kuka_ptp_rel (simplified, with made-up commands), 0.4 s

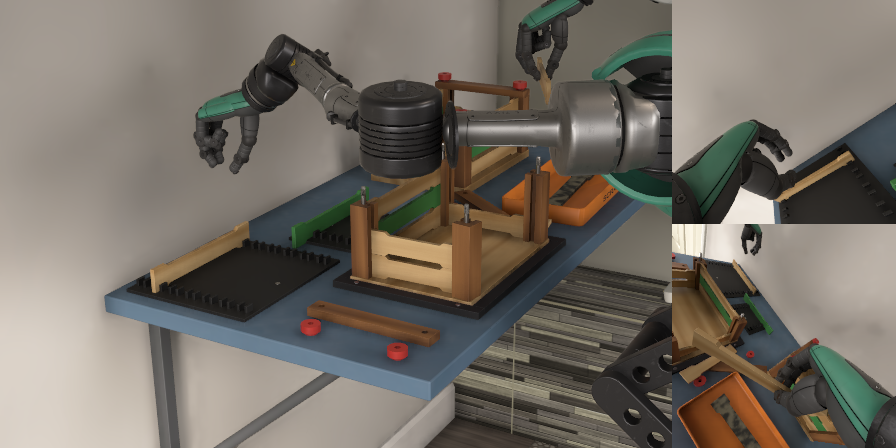R joints 121 96 -90 124 97 -71 5, 435 -329 237, -1 1 -100, 91 42 -1, 2, tips 14 37 124, 23 54 125, 6 55 125, -10 39 58, -22 42 51. L joints 101 37 -87 76 54 -57 49, 731 172 175, 21 0 -98, -98 0 -21, 19, tips 15 -30 124, 24 -64 125, 6 -64 125, -10 -40 65, -21 -39 59. Torso joints 193. Base. Camera -284 1435 667, 51 -79 -35, -84 -54 -3

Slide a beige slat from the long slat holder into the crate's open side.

R: GRIP(0.0)
L: PTP_REL {A1 -5.34, A2 -8.92, A3 1.15, A4 -20.25, A5 6.88, A6 4.65, A7 -12.88}
L: GRIP(21.9)
L: SET_thumb({thumb_x 0.0, thumb_y 2.2, thumb_z 1.3})
L: SET_index({index_x 0.0, index_y -1.0, index_z 0.7})
L: SET_middle({middle_x 0.0, middle_y -2.0, middle_z 1.3})
